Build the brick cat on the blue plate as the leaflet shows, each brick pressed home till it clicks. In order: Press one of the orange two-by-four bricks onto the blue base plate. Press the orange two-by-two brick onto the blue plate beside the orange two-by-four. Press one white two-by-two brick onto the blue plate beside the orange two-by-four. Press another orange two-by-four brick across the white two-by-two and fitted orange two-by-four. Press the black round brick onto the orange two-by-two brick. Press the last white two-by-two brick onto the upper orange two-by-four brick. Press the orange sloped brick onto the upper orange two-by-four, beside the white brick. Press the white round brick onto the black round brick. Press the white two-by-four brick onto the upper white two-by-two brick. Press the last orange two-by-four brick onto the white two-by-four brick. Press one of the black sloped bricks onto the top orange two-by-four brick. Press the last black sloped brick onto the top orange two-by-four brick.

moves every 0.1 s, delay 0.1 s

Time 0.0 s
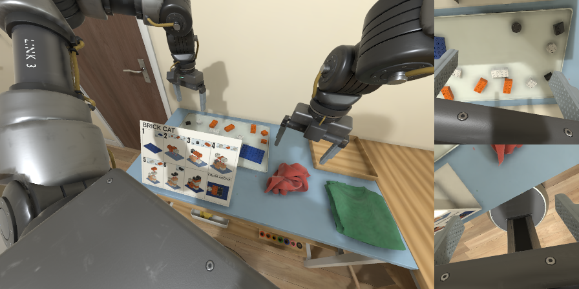C548 R558579312500600500584500446110e577479255 L474581375500600500416500554110e423499342

hold
B500500498
B500500493
B500500486
B500500478
R502500499 L502499500 B500500472
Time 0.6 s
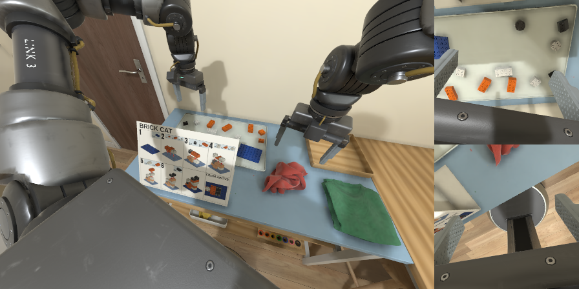C548 R558579312500600500584500446110e578479255 L475581375500600500416500554110e423499342

B500500465
B500500459
L501500499 B500500453
B500500447
B500500442
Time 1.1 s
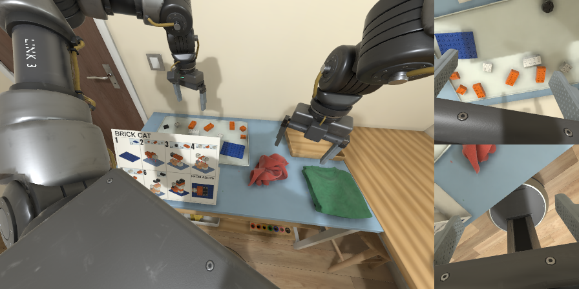C548 R558579312500600500584500446110e578479255 L475581375500600500416500554110e423499342

R501500499 B500500437
L501500500 B500500433
L501500500 B500500429
B500500426
B500500422
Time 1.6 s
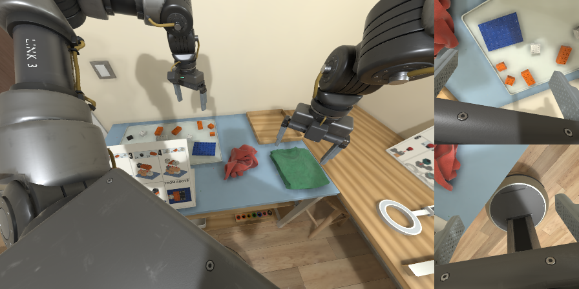C548 R558579312500600500584500446110e578479255 L475581375500600500416500554110e423499342

L501499499 B500500420
B500500418
R501500499 B500500418
B500500417
B500500416
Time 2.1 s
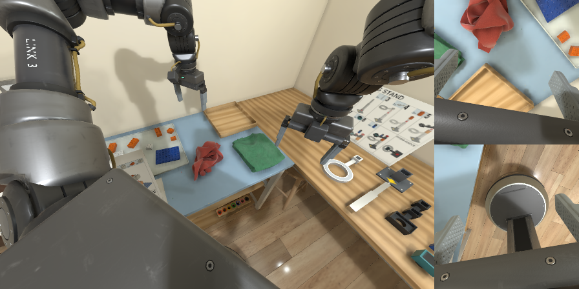C548 R558579312500600500584500446110e578479255 L475581375500600500416500554110e424499342

B500500418
B500500418
B500500422
B500500423
B500500426
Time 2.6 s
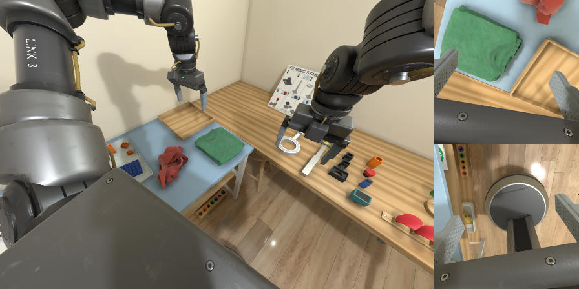C548 R558579312500600500584500446110e578479255 L475581375500600500416500554110e423499342

B500500429
B500500433
B500500439
B500500442
L499500500 B500500449
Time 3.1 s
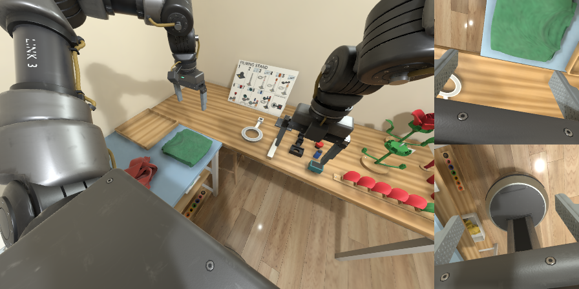C548 R558579312500600500584500446110e578479255 L475581375500600500416500554110e423499342

R499499500 B500500455
B500500461
R499500500 L499500499 B500500467
B500500473
R499500500 L499499500 B500500480
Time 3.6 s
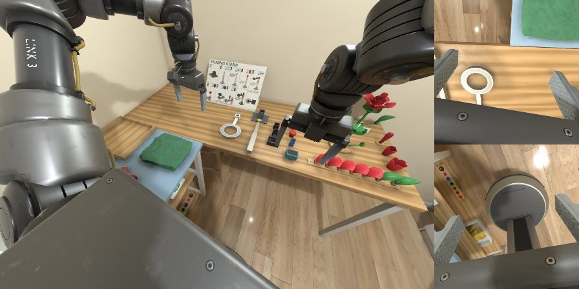C548 R558579312500600500584500446110e577479255 L475581375500600500416500554110e423499342

L499499500 B500500488
L498500500 B500500495
B493500499
B479500500
B464500500
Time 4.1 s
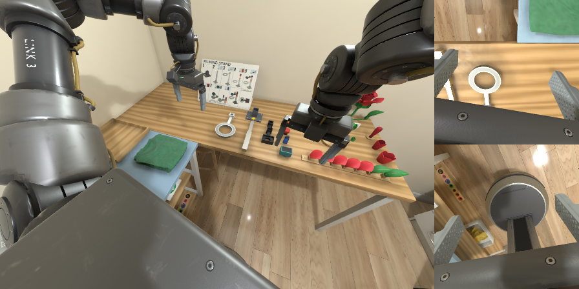C549 R557580312500600499584500446110e576479253 L474582374500600499416500554110e422499340

B455500500
B451500500
R499499498 B454500500
B464500500
B480500500
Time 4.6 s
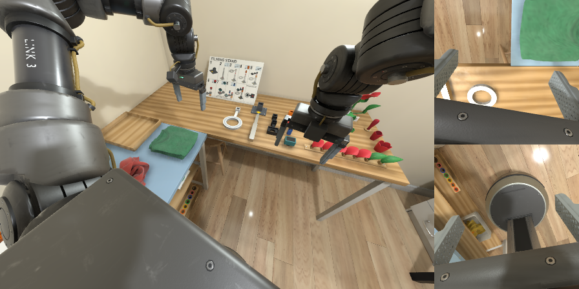C548 R558579313500600500584500446110e578479256 L475580375500600500416500554110e424499343

B494500503
R503502504 B500500514
B501500529
R498499500 L497500499 B500500544
B500500555
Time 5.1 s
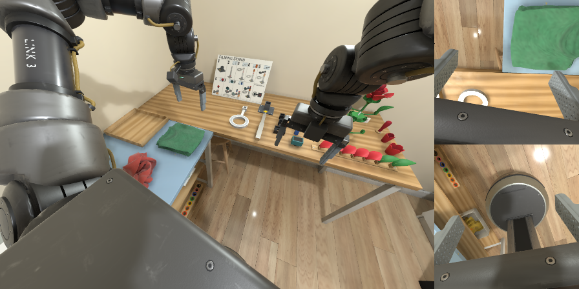C548 R557580312500600500584500446110e576479255 L474581375500600500416500554110e422499342

R496499499 B500500564
L499500500 B500500569
R501501501 B500500571
B500500568
B500500562
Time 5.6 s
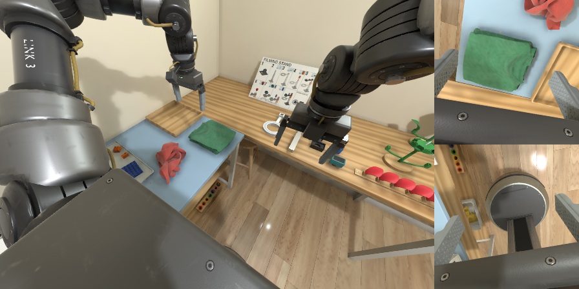C548 R557579313500600500584500446110e577479255 L474581375500600500416500554110e422499342

L500499499 B500500554
B500500543
R502500499 B500500530
L503500500 B500500515
R503500499 L503499500
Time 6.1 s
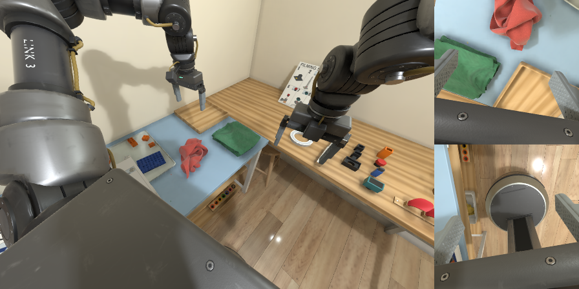C548 R557579312500600500584500446110e577479255 L474581375500600500416500554110e423499342

hold
R501500499
hold
hold
hold
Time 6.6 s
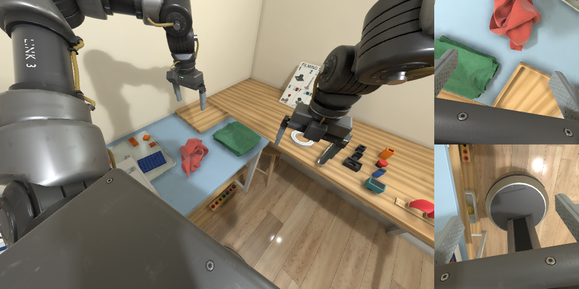C548 R558579312500600500584500446110e577479255 L474581375500600500416500554110e423499342

hold
hold
R500503500e500503500 L500503500e500503500
R500510500e500510500 L500510500e500510500
R500518500e500518500 L500518500e500518500
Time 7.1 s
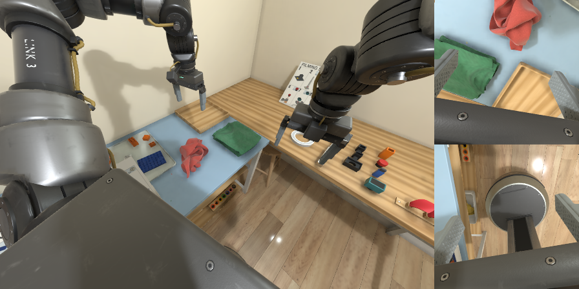C548 R557580313500600500584500446110e577479255 L474581375500600500416500554110e423499342

R500524500e501523501 L500524500e500523501
R500527500e501524502 L500527500e500524501
R500525500e500523502 L500525500e500524501
R500521500e500521500 L500521499e500521500
R500515499e499518497 L500515499e500518498
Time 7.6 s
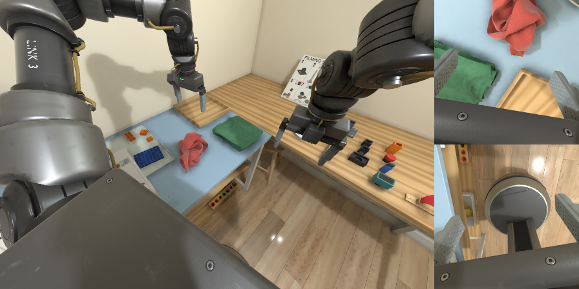C548 R557581312500600500584500446110e578480256 L474582375500600500416500554110e423500342

R500508499e499512496 L500508499e500512498
hold
hold
hold
hold
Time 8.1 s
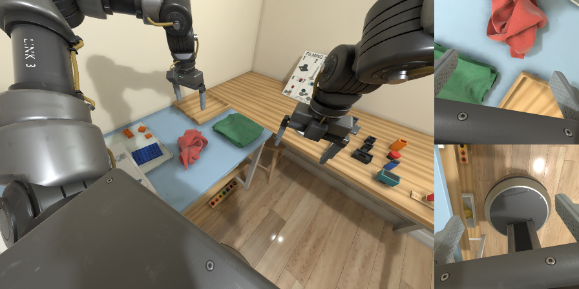C548 R557579312500600500584500446110e577479255 L474581375500600500416500554110e423499342

L495492501500498500460e498492494
L488485502500495500460e495487489
L477487502500491500460e486492489
L466496504500487500460e479497489
L456505506500483500467e473500488
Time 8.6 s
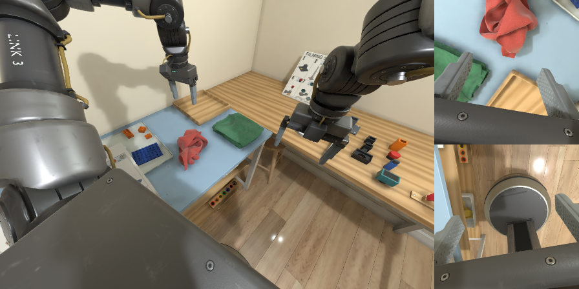C548 R557580312500600500584500446110e577479255 L465576376500600500410500543064e417496338

L449511508500480500500e470503487
L445517508500479500500e468510489
L445522508500478501500e470511490
L446526507500478501500e471516493
L446530508500478501500e469523495
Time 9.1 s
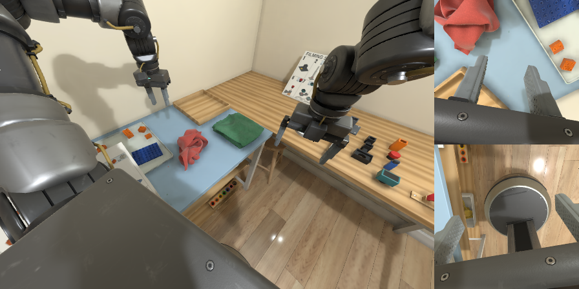C548 R557579312500600500584500446110e577479255 L437586380500600500400500505045e401501332

L446534508500479500500
L445536508500479501500
L445537508500478501500
L445538508501478501500
L446537508501479501500
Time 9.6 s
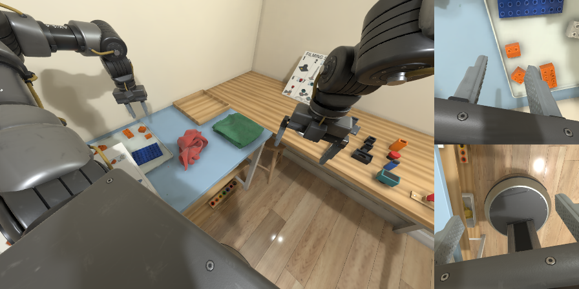C548 R557580312500600500584500446110e577479255 L407606384501600499406500465045e385518330

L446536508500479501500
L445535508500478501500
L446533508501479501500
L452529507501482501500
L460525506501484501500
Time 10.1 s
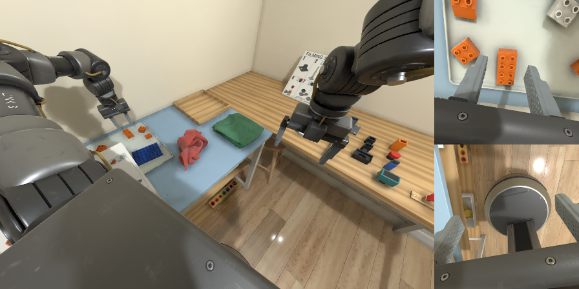C548 R557580312500600500584500446110e578479255 L380624388501600499426500433045e380533330

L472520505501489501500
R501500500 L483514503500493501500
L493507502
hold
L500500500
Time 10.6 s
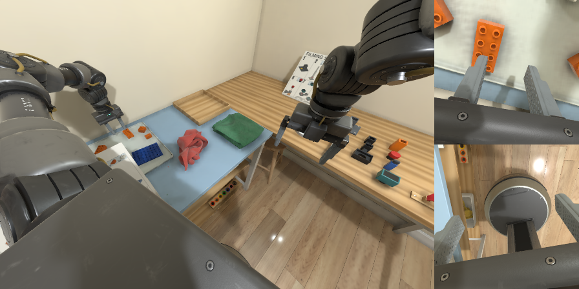C548 R557580312500600500584500446110e577479255 L371630390500600499434499425045e382537333

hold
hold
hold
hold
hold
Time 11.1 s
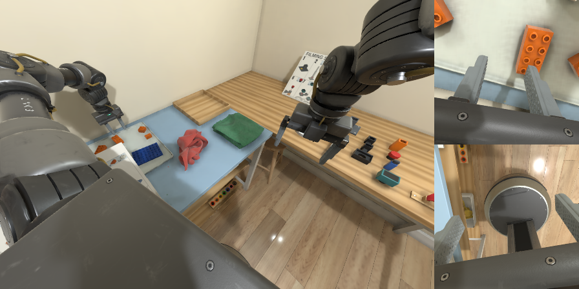C548 R557580312500600500584500446110e577479255 L371630390500600499434499425045e381537333

hold
L500499499
L498500496501499500500
L497501492
L495501488500499500500
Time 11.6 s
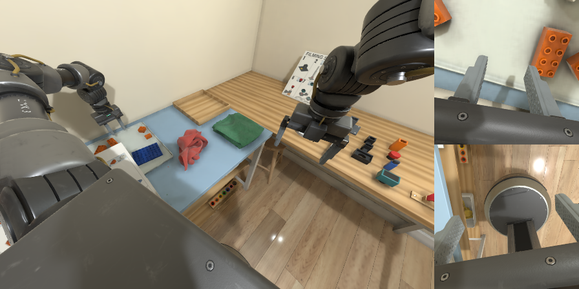C548 R557580312500600500584500446110e577479255 L370631388500600500435500424045e379538330

L494502486
L494502485500498500500
L495504485
L495507485500499500500
L495509486500499500500
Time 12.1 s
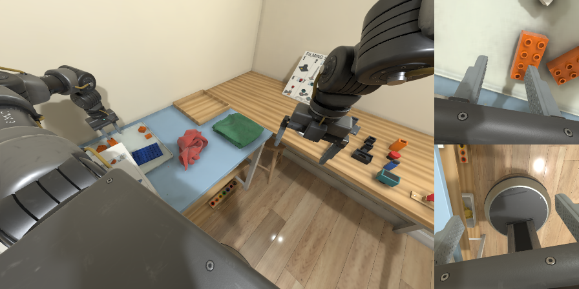C548 R558579312500600500584500446110e578479255 L367633381500600500437500423045e372542323

L497511491
L499511496
L500511499
L500512499499499500460
L500513499499500499460
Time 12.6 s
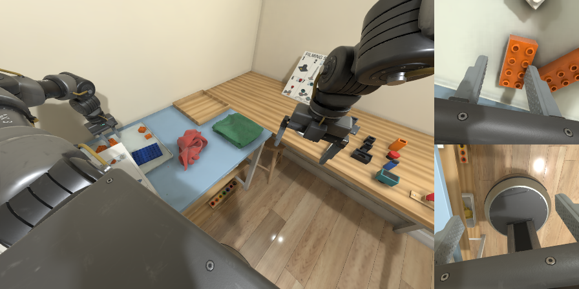C548 R557580313500600500584500446110e577479256 L366636379499600500438500422043e371542323

L501513500500500499460
L504512504501500498471
hold
R500500503 L502513503
L502513503
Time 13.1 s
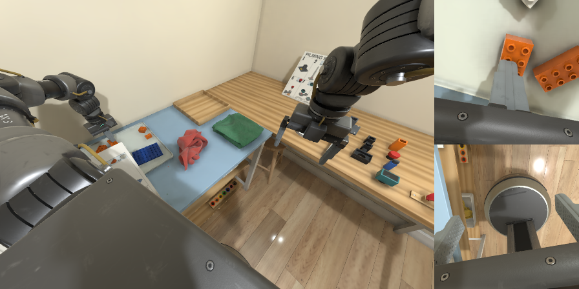C548 R557580313500600500584500446110e577479256 L365635378499600500438499422000e371542323

R498500503
hold
hold
hold
L499503502500500500500
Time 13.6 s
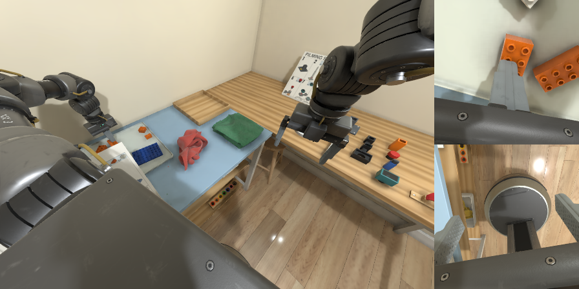C548 R557579313500600500584500446110e577479256 L365635378499600500438499422000e371542323

hold
hold
hold
L500500500500500500500
hold
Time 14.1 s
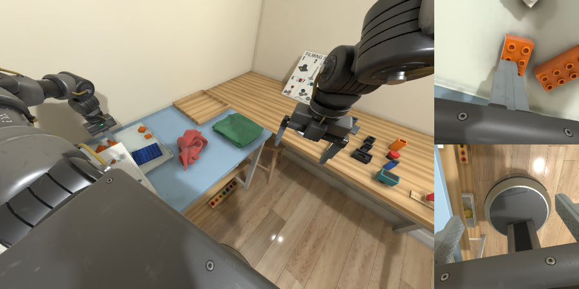C548 R557579313500600500584500446110e577479255 L365635377499600499438499422000e371541322

hold
hold
hold
L500500500500500500540
L500500500500500500540
L500500500500500500540
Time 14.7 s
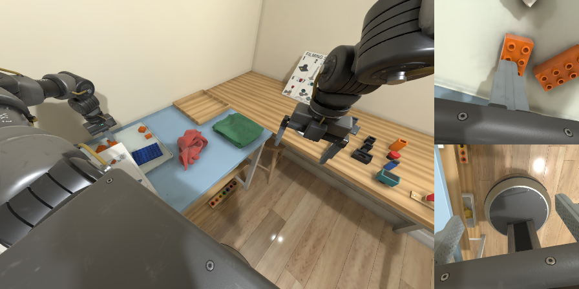C548 R557579312500600500584500446110e577479255 L365635377499600499438499422000e371541322

L500500500500500500540
L501500500
hold
hold
L500500500
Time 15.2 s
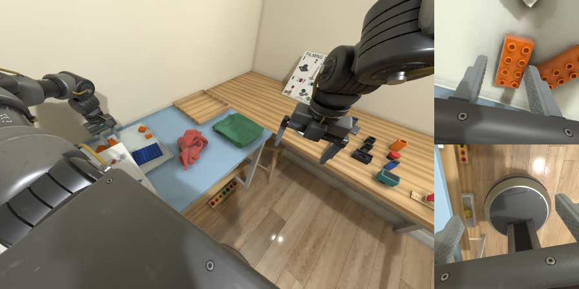C548 R557579312500600500584500446110e577479255 L365635377499600499438499422046e371541322

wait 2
L503500502501500499500
L505499504502500498500
L504494503
L502489502
L501491501500501500500
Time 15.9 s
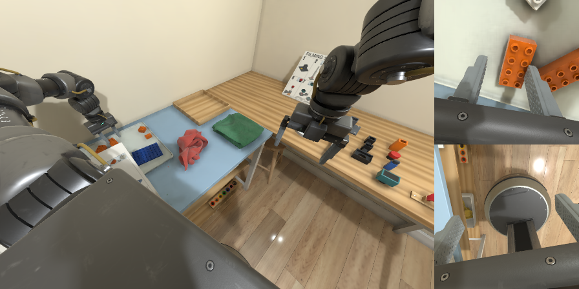C548 R557579312500600500584500446110e577479255 L367633379501600501438501422046e371540321

hold
hold
hold
L498500497
L497501494500500501500
L496503493
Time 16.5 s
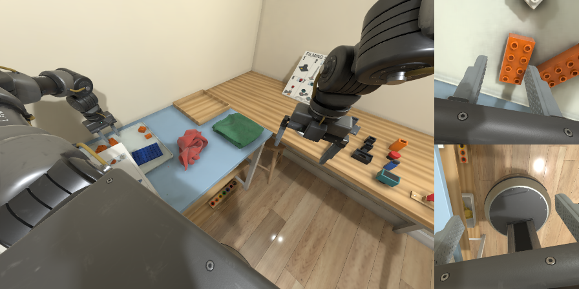C548 R557579312500600500584500446110e577479255 L366633378500600501437501422046e371538321

L496506494
L497509496
L499511498
L500511499
L500509500
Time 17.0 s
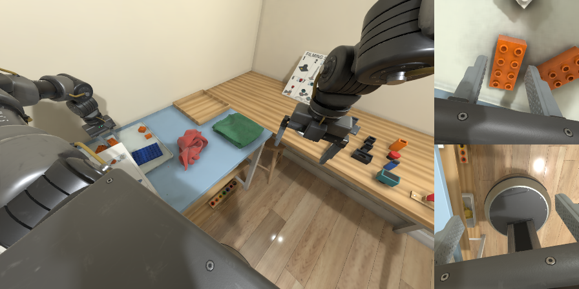C548 R557579312500600500584500446110e577479255 L365636376500600501437500422046e371539320

L500509500499500500460
L500509500499500499460
L500509500500500498460
L500509499
hold
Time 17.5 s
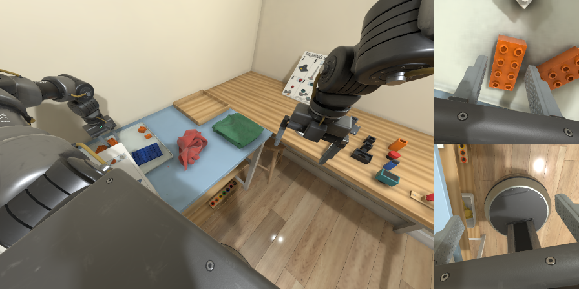C548 R557580313500600500584500446110e577479256 L364637376499600500437500422045e370540321

L500509500500500499460
L499508501500500499469
hold
R499500501 L499507501
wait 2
L501500501500504499500
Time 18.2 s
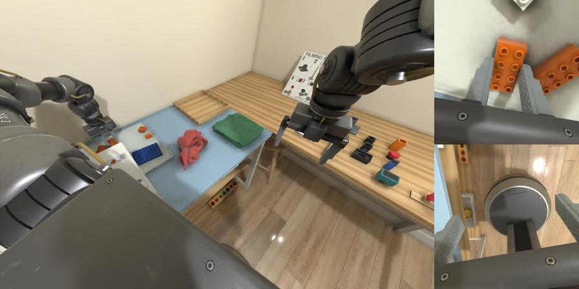C548 R557579313500600500584500446110e577479256 L365637376500600500437500422030e370540321

L504493500500509499500
L508486498500516500500
L512481495500523500500
L516482494500531500500
R501500499 L518485493500536500500
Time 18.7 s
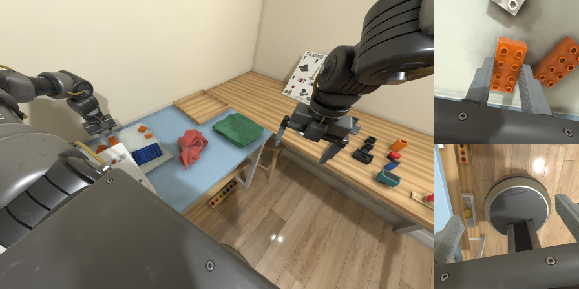C548 R557579312500600500584500446110e577479255 L369631375500600500418500443030e371533319

L518489494500538500500
L518491494500538499500
L519493493500539499500e506483500
L519494493500538500500
L519496493500538500500
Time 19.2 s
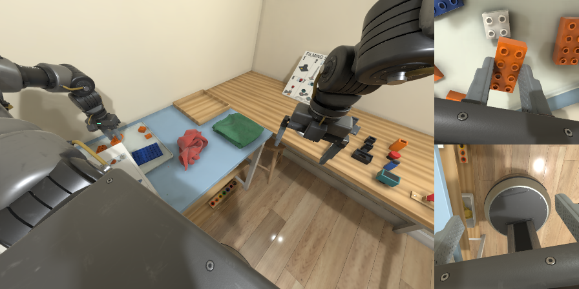C548 R558579312500600500584500446110e577479255 L379626371500600500401500511030e374523318

L519497493500538500500
L519499493500539500500
L519500493500539500500
L519501493500538500500
L519502493500538500500
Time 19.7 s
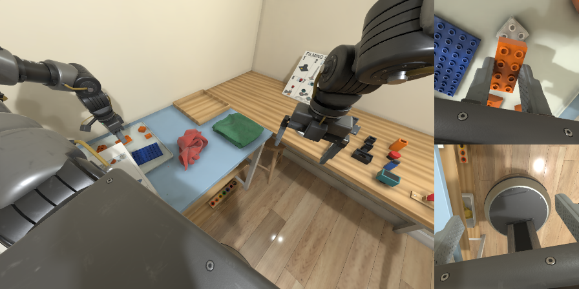C548 R558579312500600500584500446110e577479255 L389625367500600500432500574030e376518319

L519504494500539500500e507493506
L519504493500539500500
L519504493500538500500
L519504493500538500500
L519505494500539499500
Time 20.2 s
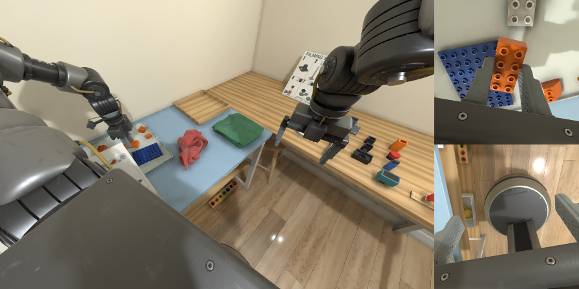C548 R558580312500600500584500446110e577479255 L399628364500600500497500600030e380516322

L519505494500538499500
L519505493500539500500
L518504493501538500500e509498508
L517504494500533500500e509497508
L514504495500527500500
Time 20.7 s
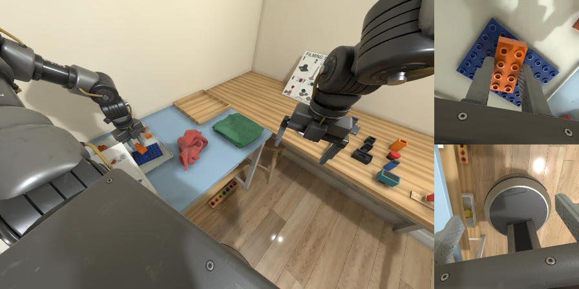C548 R558579312500600500584500446110e577479255 L409630360500600500563500578030e384515326

L509503497500519500500
L506502498500512499500
hold
L501500499500502500500
hold
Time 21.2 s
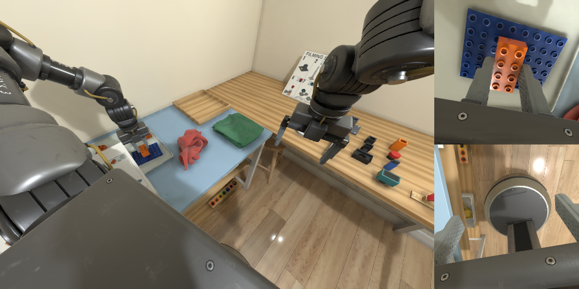C548 R558579312500600500584500446110e577479255 L413632359501600500581499559030e385516328

hold
L504500503500501500500
L509500506500502500500
L511500507500503500500
L510500506500503500500
